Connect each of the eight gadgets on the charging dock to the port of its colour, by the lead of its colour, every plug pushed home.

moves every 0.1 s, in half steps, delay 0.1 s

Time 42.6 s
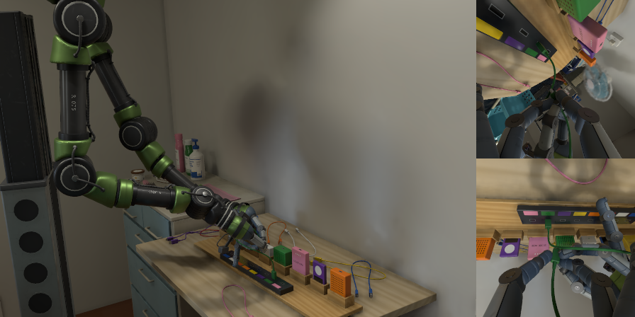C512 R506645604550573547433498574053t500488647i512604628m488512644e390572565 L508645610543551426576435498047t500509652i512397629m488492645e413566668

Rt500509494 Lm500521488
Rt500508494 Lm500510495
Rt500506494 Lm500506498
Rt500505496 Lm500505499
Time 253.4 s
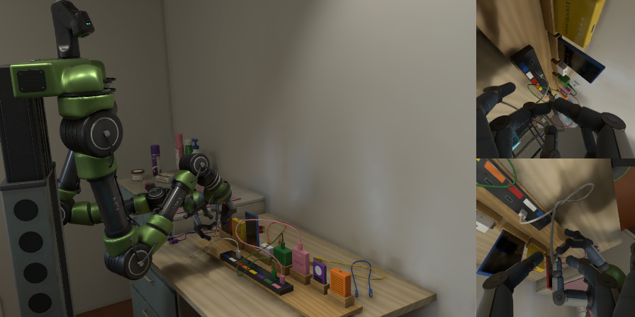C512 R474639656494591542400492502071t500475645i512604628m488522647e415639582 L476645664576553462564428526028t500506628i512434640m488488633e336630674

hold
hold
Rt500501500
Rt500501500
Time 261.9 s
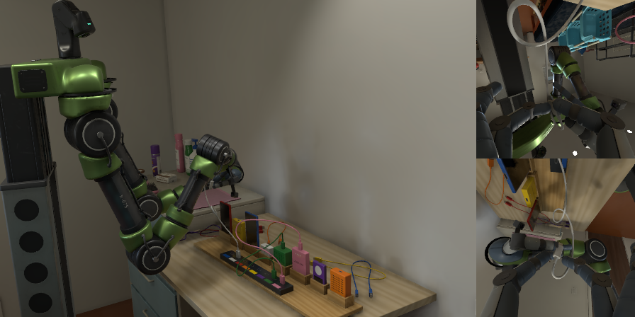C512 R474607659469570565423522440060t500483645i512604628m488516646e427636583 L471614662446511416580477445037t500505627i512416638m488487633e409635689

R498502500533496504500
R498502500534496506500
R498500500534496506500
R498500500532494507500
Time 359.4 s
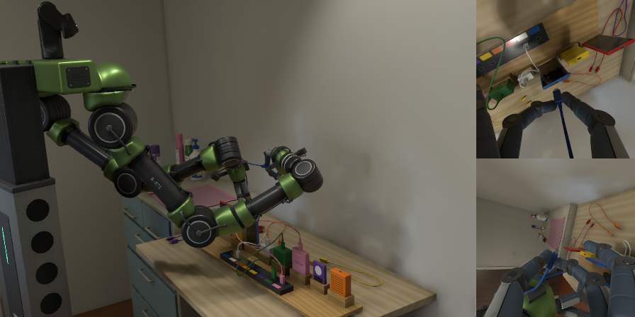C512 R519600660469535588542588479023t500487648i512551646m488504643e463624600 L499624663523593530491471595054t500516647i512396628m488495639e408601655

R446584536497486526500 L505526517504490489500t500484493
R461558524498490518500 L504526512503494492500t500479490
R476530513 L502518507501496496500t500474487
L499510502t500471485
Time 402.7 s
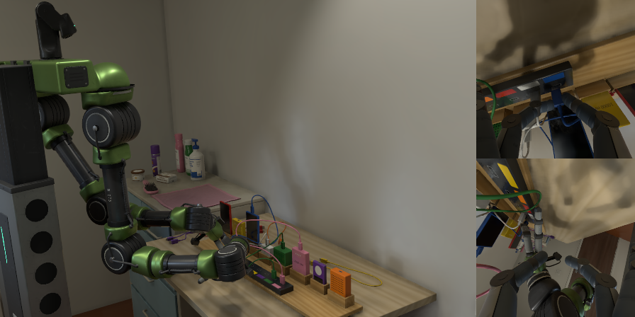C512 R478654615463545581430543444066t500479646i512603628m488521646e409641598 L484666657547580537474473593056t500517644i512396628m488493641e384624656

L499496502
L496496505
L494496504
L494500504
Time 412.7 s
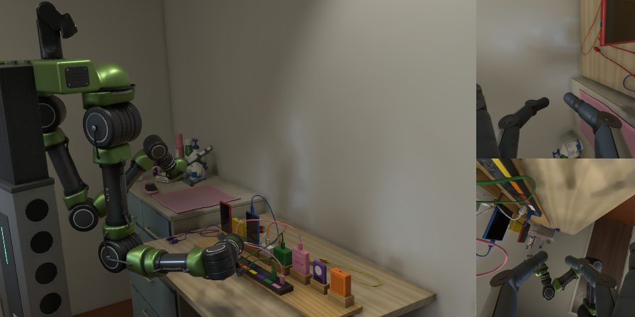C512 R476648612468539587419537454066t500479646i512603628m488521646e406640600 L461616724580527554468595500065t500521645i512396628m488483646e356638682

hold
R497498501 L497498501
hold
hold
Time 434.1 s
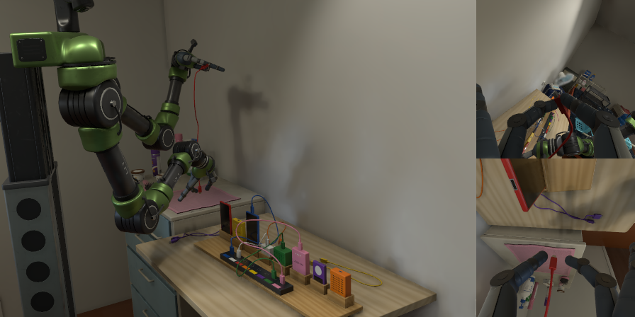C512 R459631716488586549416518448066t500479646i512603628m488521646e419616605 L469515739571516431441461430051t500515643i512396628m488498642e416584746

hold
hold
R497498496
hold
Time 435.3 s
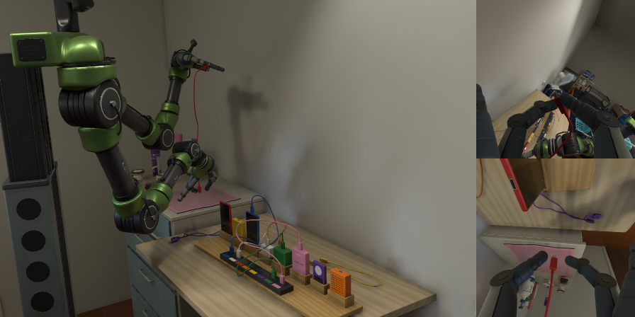C512 R459631716488586549416518448066t500479646i512603628m488521646e418616605 L468516739571516431441461430051t500515643i512396628m488498642e416584746

hold
R494498511499508494500
R486498525498516488500
R481498534497520484500
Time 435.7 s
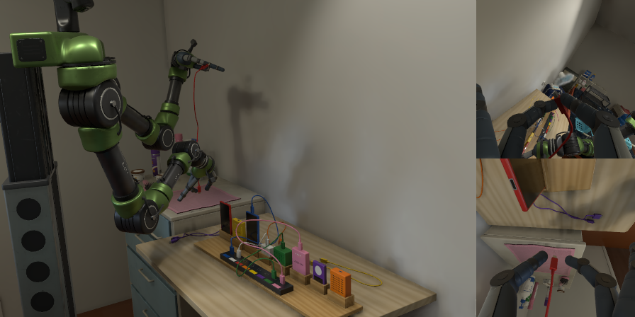C512 R458631717491587549415519450066t500479646i512603628m488521646e418616606 L469516739571516431441461430051t500515643i512396628m488498642e416584746

R481498532499520484500
R487502529
R494502523
R498502514500502498500
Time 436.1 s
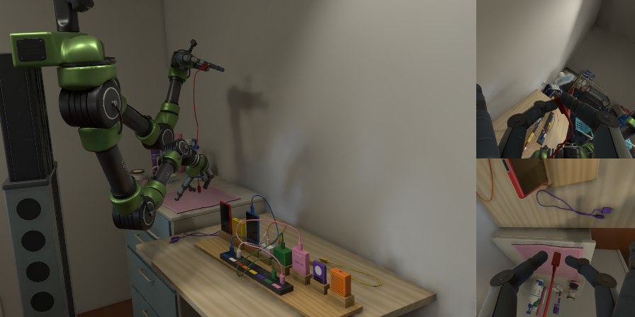C512 R456631723503587548413525459066t500479646i512603628m488521646e416614610 L468516739571516431441461430051t500515643i512396628m488498642e416584746

hold
hold
hold
hold
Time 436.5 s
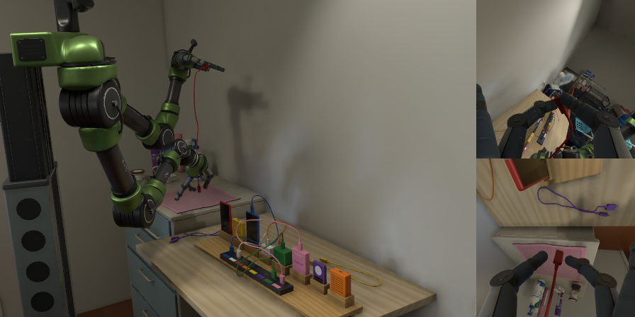C512 R456631724503588548412526459066t500479646i512603628m488521646e416614611 L468515739571516431441461430051t500515643i512396628m488498642e416584746

hold
hold
hold
hold
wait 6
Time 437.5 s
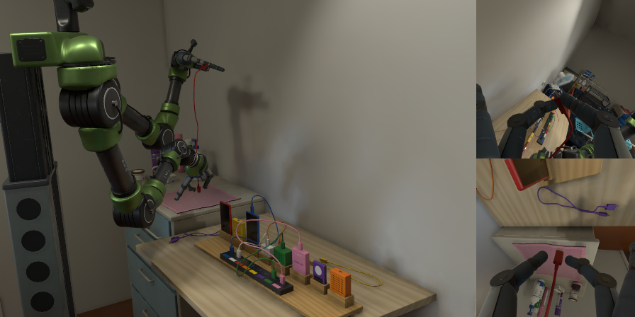C512 R456631724503588548413526459066t500479646i512603628m488521646e416614611 L468516739571516431441461430051t500515643i512396628m488498642e416584746

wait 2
Rt500508500m500482496
Rm500477491
Rt500507500m500478490
Rt500504500m500480488
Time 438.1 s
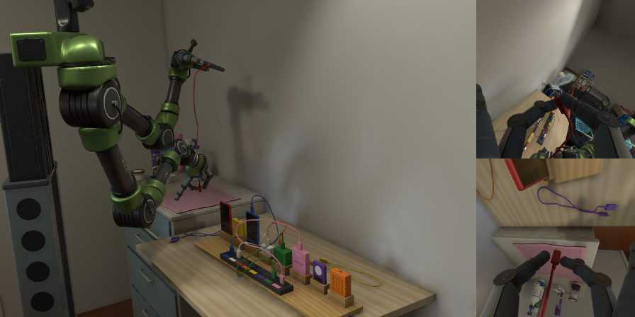C512 R456631724503588548413526459054t500484646i512603628m488507642e416614611 L468516739571516431441461430051t500515643i512396628m488498642e416584746

Rt500509498m500480487
Rt500513496m500480487
Rt500519493m500480487
Rt500524490
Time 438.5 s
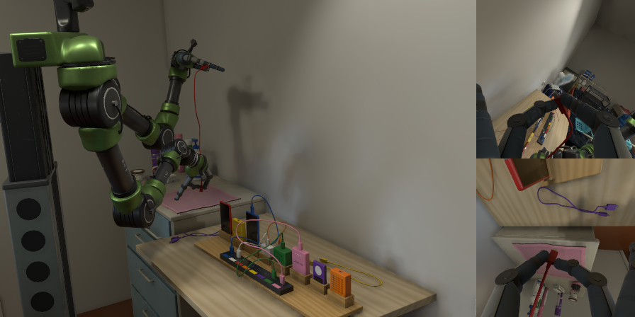C512 R456631724503588548413526459054t500482648i512603628m488504640e416614611 L468516739571516431441461430051t500515643i512396628m488498642e416584746

Rt500528487
Rt500530484m500480486
hold
hold
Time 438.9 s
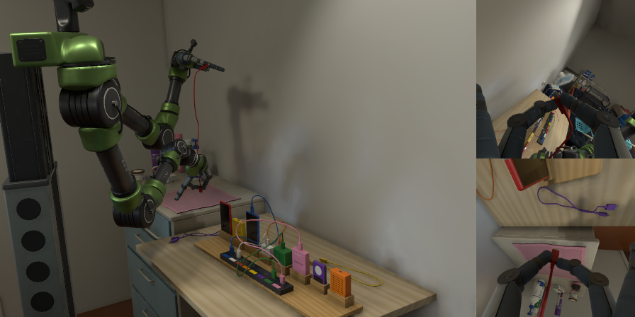C512 R456631724503588548413526459051t500488645i512603628m488509642e416614611 L468516739571516431441461430051t500515643i512396628m488498642e416584746

hold
hold
hold
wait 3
Rt500487500m500511499
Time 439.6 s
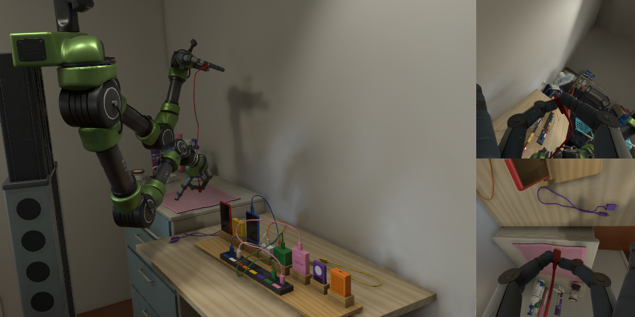C512 R456631724503588548413526459050t500489645i512603628m488510642e416614611 L468516739571516431441461430051t500515643i512396628m488498642e416584746

Rt500483499m500510498
Rt500484498m500510497
Rt500491500m500512501
Rt500501502m500506505
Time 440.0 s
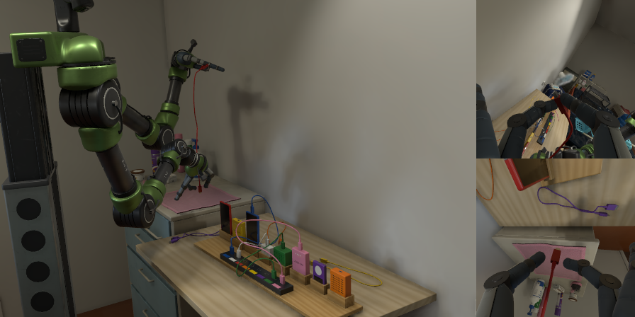C512 R456631724503588548413526459071t500473643i512603628m488520639e416614611 L468516739571516431441461430051t500515643i512396628m488498642e416584746

Rt500505502m500499504
Rt500506501m500497504
Rm500498503
hold
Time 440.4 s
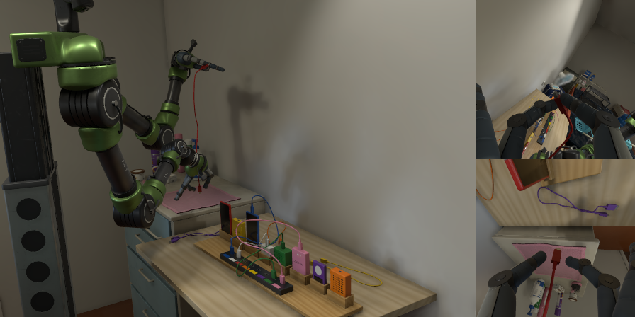C512 R456631724503588548413526459066t500479645i512603628m488522645e416614611 L468516739571516431441461430051t500515643i512396628m488498642e416584746

hold
hold
R499494480504496501500
R500492464507492505500
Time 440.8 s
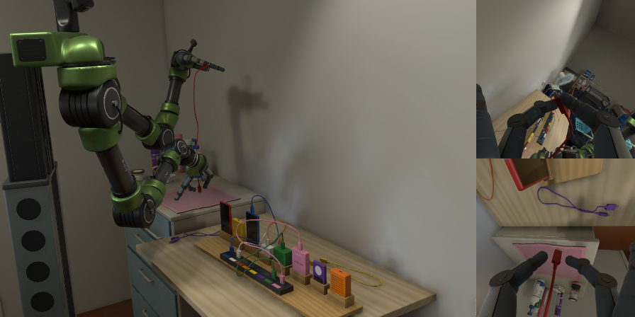C512 R456631724503587549413526459066t500479645i512603628m488522646e416614610 L468516739571516431441461430051t500515643i512396628m488498642e416584746

R502490449509488507500
R502488449509488507500
R500490464507490503500
R499494480
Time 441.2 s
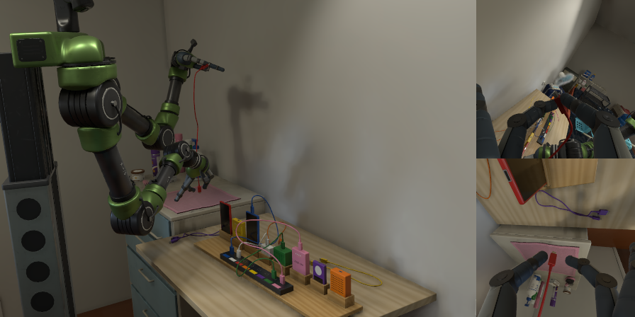C512 R456630716497585553415525454066t500479645i512603628m488522646e415617602 L469515739571516431441461430051t500515643i512396628m488498642e416584746

hold
hold
hold
hold
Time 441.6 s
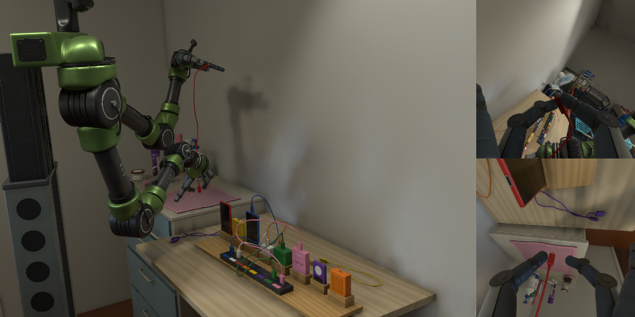C512 R456629716496585553415525453066t500479645i512603628m488522646e415618602 L468516739571516431441461430051t500515643i512396628m488498642e416584746

hold
hold
hold
hold
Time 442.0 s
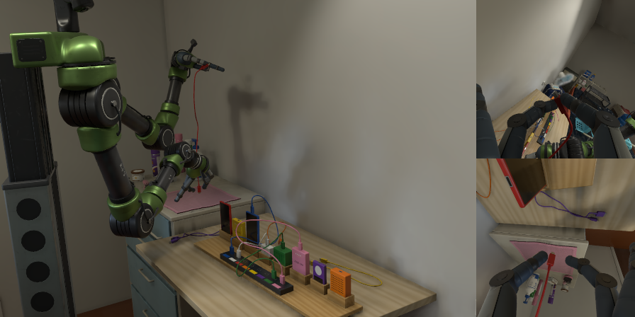C512 R456629715496585553415525453066t500479645i512603628m488522646e415618602 L468516739571516431441461430051t500515643i512396628m488498642e416584746

hold
hold
hold
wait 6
R498502512500498500500
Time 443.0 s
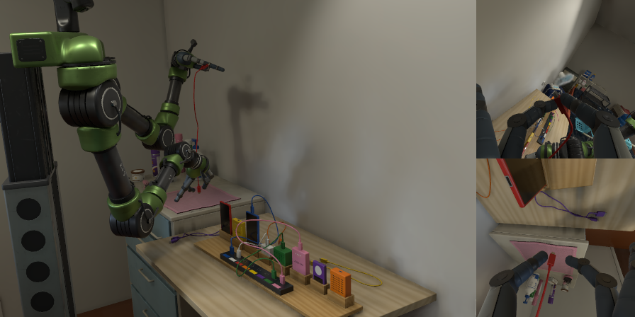C512 R456629715496585553415525453066t500479645i512603628m488522646e415618602 L468516739571516431441461430051t500515643i512396628m488498642e416584746

R498504525498496502500
R498506535
R500506535498496500500
R497506529500496500500
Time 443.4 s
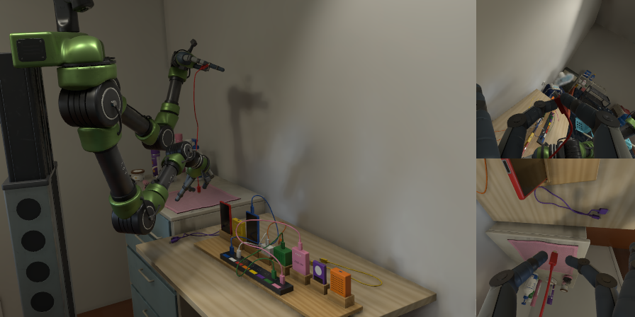C512 R456631721494585552416524451066t500479645i512603628m488522646e417616606 L468516739571516431441461430051t500515643i512396628m488498642e416584746

R496504525
hold
R497500507
hold
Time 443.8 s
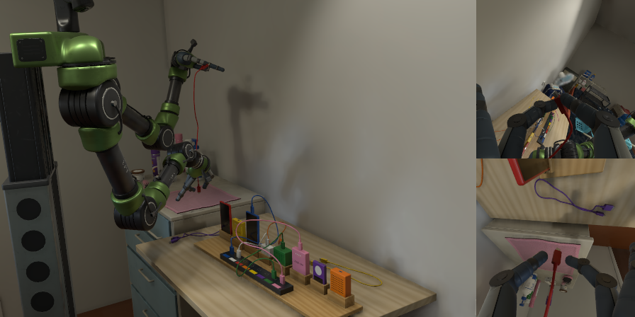C512 R456632724493585552416524450066t500479645i512603628m488522646e417615608 L468516739571516431441461430051t500515643i512396628m488498642e416584746

hold
hold
hold
hold
hold
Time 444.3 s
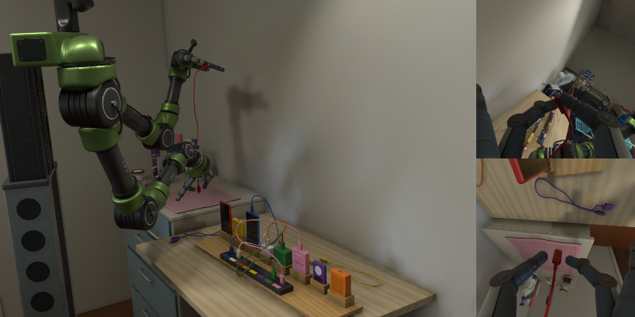C512 R456632724493585552417524450066t500479645i512603628m488522646e417615608 L468516739571516431441461430051t500515643i512396628m488498642e416584746

hold
Rt500508501m500484498
Rm500477491
Rt500507500m500478490
Rm500480489
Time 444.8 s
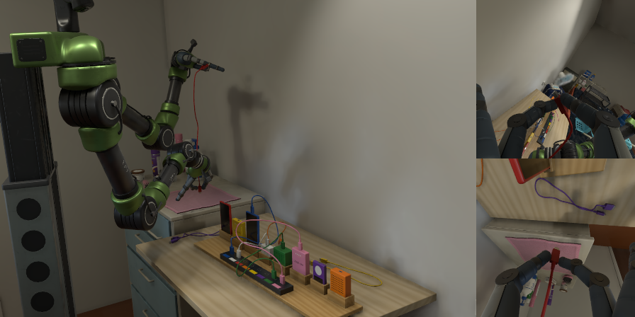C512 R456632724493585552416524450054t500484646i512603628m488508643e417615608 L468516739571516431441461430051t500515643i512396628m488498642e416584746

Rt500508498m500480488
Rt500512496m500480487
Rt500517494m500480487
Rt500522491
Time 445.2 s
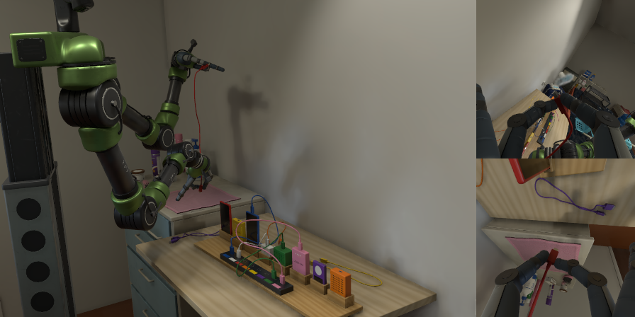C512 R456632724493585552416524450054t500482647i512603628m488504641e417615608 L468516739571516431441461430051t500515643i512396628m488498642e416584746

Rt500526488
Rt500529485
hold
hold
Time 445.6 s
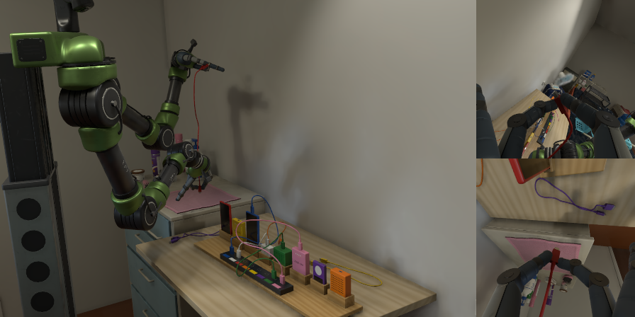C512 R456632724493585552416524450050t500488645i512603628m488509642e417615608 L468516739571516431441461430051t500515643i512396628m488498642e416584746

hold
hold
Rt500498502
Rt500497502
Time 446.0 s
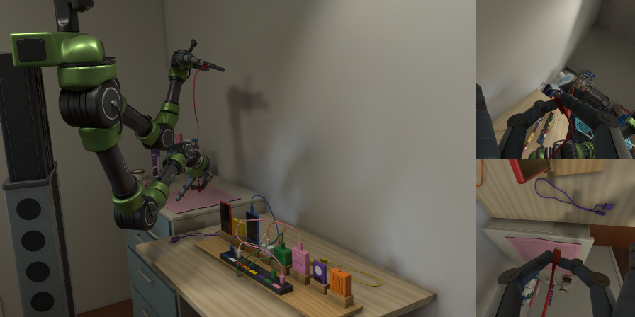C512 R456632724493585552416524450051t500487645i512603628m488509642e417615608 L468516739571516431441461430051t500515643i512396628m488498642e416584746

Rt500497502
Rt500506498
Rt500517494
Rt500527489
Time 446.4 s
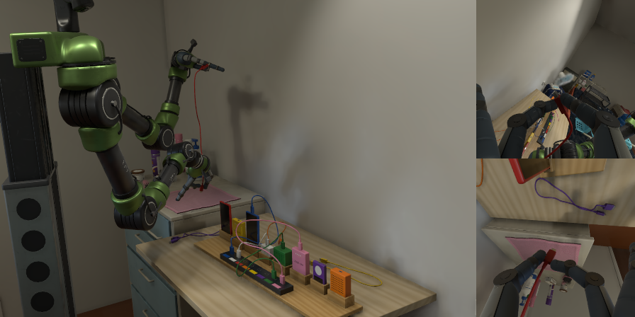C512 R456632724493585552416524450057t500477649i512603628m488499638e417615608 L468516739571516431441461430051t500515643i512396628m488498642e416584746

hold
Rt500512496
Rt500515494
Rt500520492
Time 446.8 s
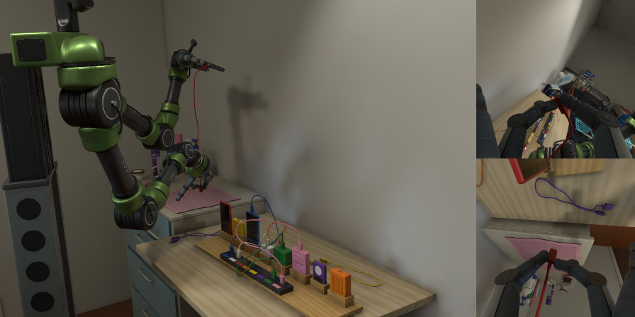C512 R456632724493585552416524450055t500481647i512603628m488502639e417615608 L468516739571516431441461430051t500515643i512396628m488498642e416584746

Rt500526489
Rt500530486
Rt500531484
hold
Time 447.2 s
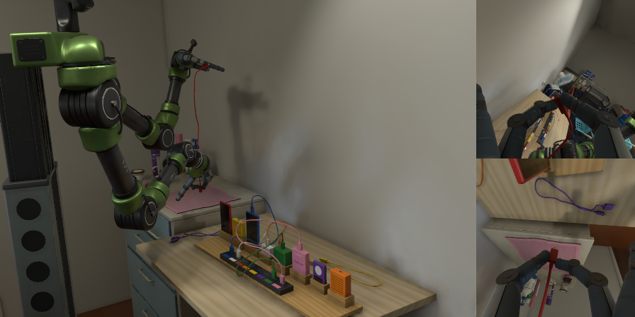C512 R456632724493585552416524450052t500486646i512603628m488507641e417615608 L468516739571516431441461430051t500515643i512396628m488498642e416584746

hold
hold
hold
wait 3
Rt500495500m500507501
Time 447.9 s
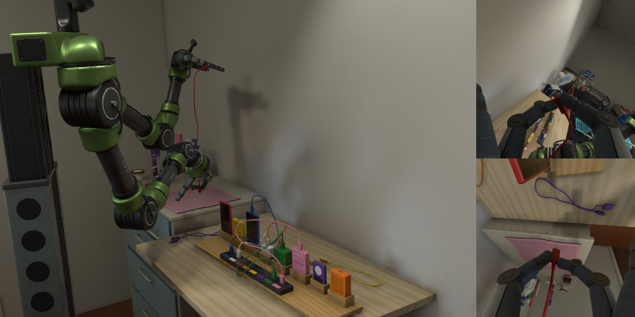C512 R456632724493585552416524450051t500487645i512603628m488508641e417615608 L468516739571516431441461430051t500515643i512396628m488498642e416584746

Rt500492500m500514501
Rt500489500
Rt500494500m500513501
Rt500501500m500500503
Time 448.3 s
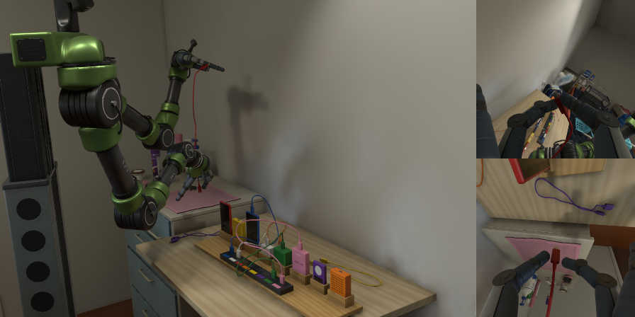C512 R456632724493585552416524450065t500479645i512603628m488520642e417615608 L468516739571516431441461430051t500515643i512396628m488498642e416584746

Rt500505500m500495503
Rt500505500m500492503
Rt500504500
Rt500502500
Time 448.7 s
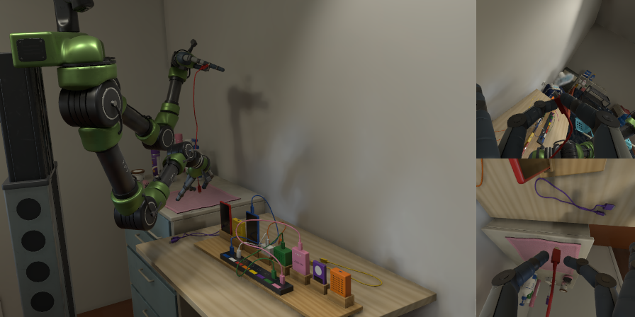C512 R456632724493585552416524450060t500483645i512603628m488517646e417615608 L468516739571516431441461430051t500515643i512396628m488498642e416584746

hold
hold
R500502498
R500506498
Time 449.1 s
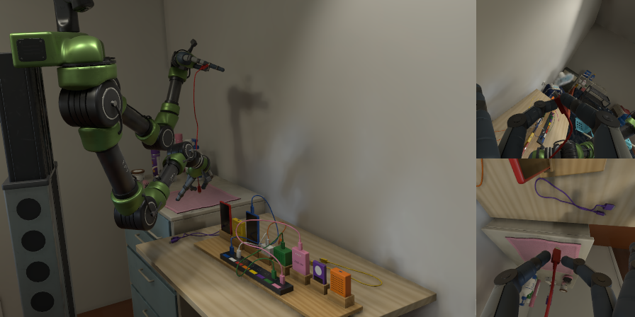C512 R456632724493585552416524450058t500484645i512603628m488515646e417615608 L468516739571516431441461430051t500515643i512396628m488498642e416584746

hold
hold
hold
hold
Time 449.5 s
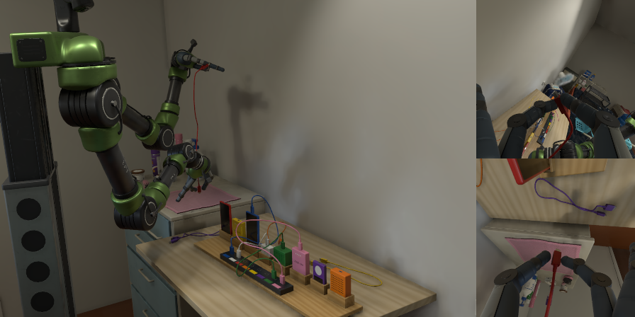C512 R456632724493585552417524450058t500484645i512603628m488515646e417615608 L468516739571516431441461430051t500515643i512396628m488498642e416584746

hold
hold
hold
hold
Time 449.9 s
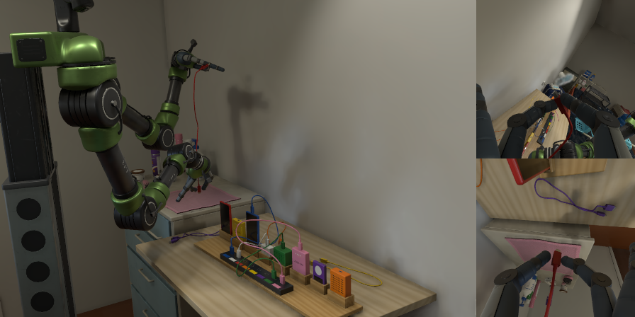C512 R456633724493585552416524450058t500484645i512603628m488515646e417615608 L468516739571516431441461430051t500515643i512396628m488498642e416584746

hold
hold
hold
hold
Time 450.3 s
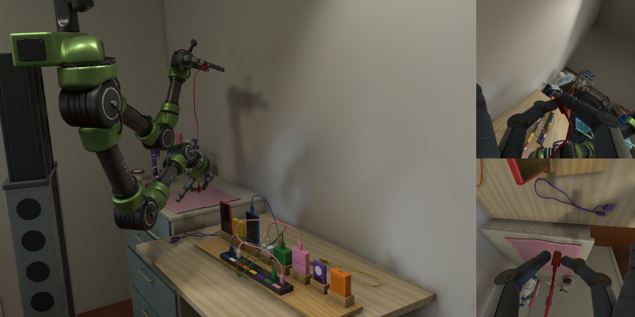C512 R456633724493585552416524450058t500484645i512603628m488515646e417615608 L468516739571516431441461430051t500515643i512396628m488498642e416584746

hold
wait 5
Rt500503500m500493501
Rm500478490
Rt500503500m500480490
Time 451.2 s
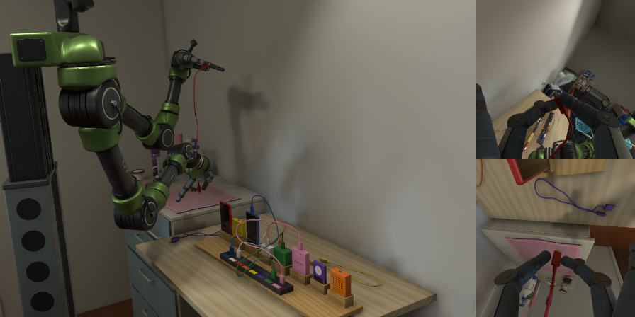C512 R456633724493585552416524450055t500485645i512603628m488512647e417615608 L468516739571516431441461430051t500515643i512396628m488498642e416584746

Rt500504500m500480489
Rt500509498m500479487
Rt500514496
Rt500520494m500480487
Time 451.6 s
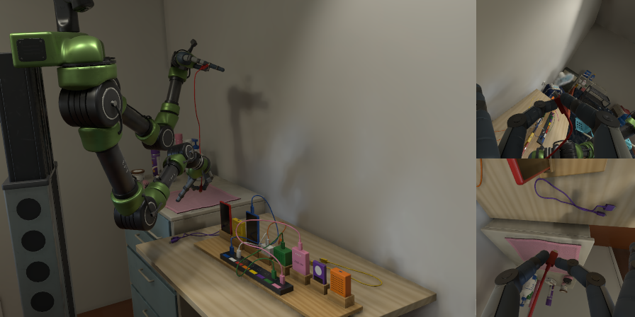C512 R456633724493585552416524450055t500482647i512603628m488504643e417615608 L468516739571516431441461430051t500515643i512396628m488498642e416584746

Rt500524491
Rt500527488
hold
hold
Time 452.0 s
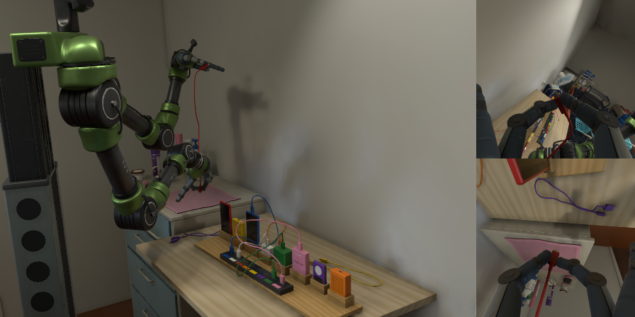C512 R456633724493585552416524450051t500487647i512603628m488508644e417615608 L468516739571516431441461430051t500515643i512396628m488498642e416584746

hold
hold
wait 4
R499498496498504502500 L501526496
R501498496495508505500 L507560491498498502500
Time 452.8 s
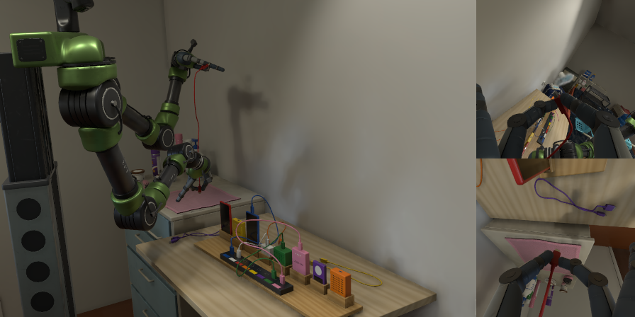C512 R456633724493585552416524450051t500488646i512603628m488509644e417615608 L468516739571516431441461430051t500515643i512396628m488498642e415584745

R509492492489518506500 L517600483489498510500
R518484489485530507500 L526626475481498519500
R525478480484544503500 L529642467471500531500
R528476471485552496500 L528648459466504538500
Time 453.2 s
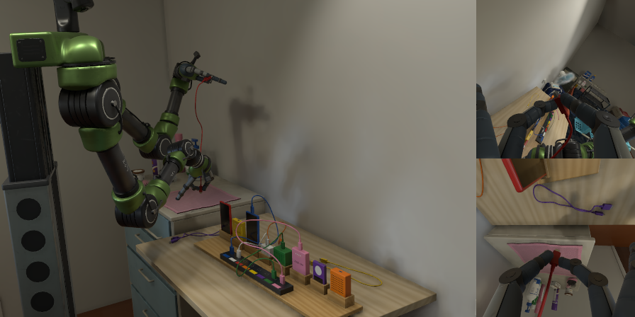C512 R458631723496588547410518460051t500488646i512603628m488509644e418613612 L472533736570516431444452432051t500515643i512396628m488498642e412598734

R524480460486558490500 L521648454463504547500
R520482452488562488500 L516648451462504553500
R519488446489566486500 L512648453463500557500
R521492444491568485500 L513650455465498557500
